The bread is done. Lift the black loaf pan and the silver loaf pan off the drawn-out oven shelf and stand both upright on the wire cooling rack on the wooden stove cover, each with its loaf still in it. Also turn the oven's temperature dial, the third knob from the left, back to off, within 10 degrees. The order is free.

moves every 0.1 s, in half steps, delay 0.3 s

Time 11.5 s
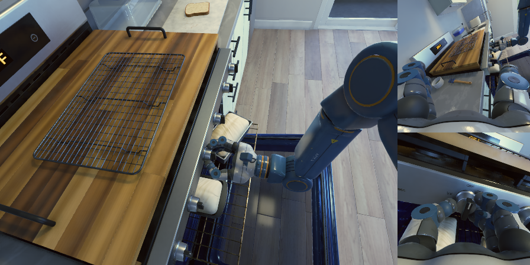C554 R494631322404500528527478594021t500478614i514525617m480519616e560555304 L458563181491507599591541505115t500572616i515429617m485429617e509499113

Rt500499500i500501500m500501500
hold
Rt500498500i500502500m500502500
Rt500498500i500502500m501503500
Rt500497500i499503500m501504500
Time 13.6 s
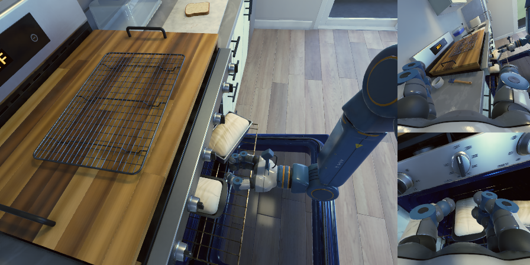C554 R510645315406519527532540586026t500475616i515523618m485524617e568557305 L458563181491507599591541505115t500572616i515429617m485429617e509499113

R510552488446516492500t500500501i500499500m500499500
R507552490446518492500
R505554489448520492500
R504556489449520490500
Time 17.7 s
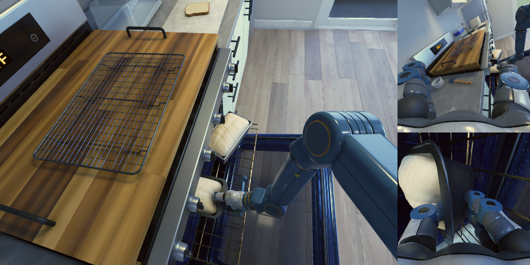C554 R498698311427565521563576483012t500475616i515509620m485510620e554587304 L458563180491507599591542505115t500572616i515429617m485429617e509498113

Rt500521487i500482489m500483489
R500502500t500521487i500481488m500481488
R500494500
R500484500
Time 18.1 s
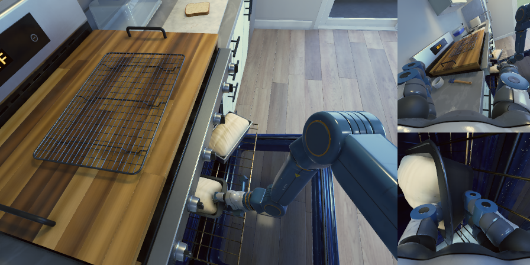C554 R498698311427565521563576483007t500477615i515506619m485507619e554587304 L458563181491507599591541505115t500572616i515429617m485429617e509498113

R500470500t500521488i500482487m500482487
R500456500
R500456500
R500460500t500522486i500479485m500480486
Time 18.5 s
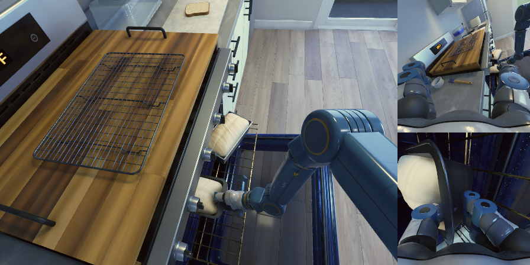C554 R498697311429567520565574482005t500478615i515505618m485505618e553584304 L458563181491507599591541505115t500572616i515429617m485429617e509498113

R502474501
hold
hold
hold
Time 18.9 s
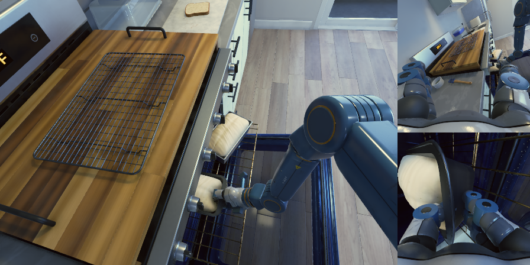C554 R498689311429568520566573482005t500479615i515507619m484507619e553577305 L458563181491507599591541505115t500572616i515429617m485429617e509498113

hold
R518488495
R536482492
R554476489
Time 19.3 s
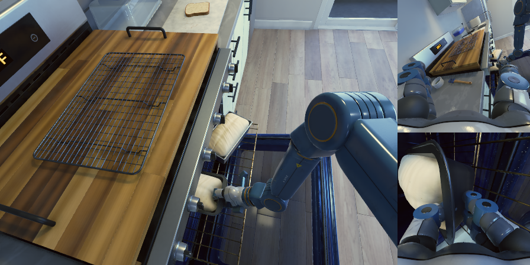C554 R498689311429568520566573482005t500480615i515507619m484507619e553577305 L458563181491507599591541505115t500572616i515429617m485429617e509498113

R564468489
R579458489
R585448491
R588442492
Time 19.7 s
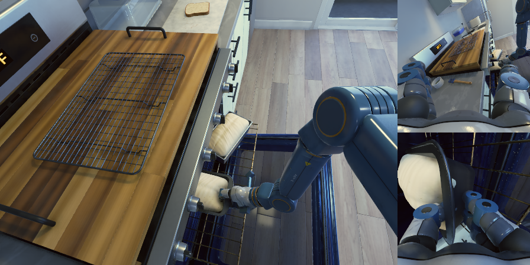C554 R507686309429568520566573482005t500480615i515507619m484506619e559572306 L458563181491507599591541505115t500572616i515429617m485429617e509498113

R588438494
R585434495e565450487
R583430496501498509500e562446482
R583428496e551444478
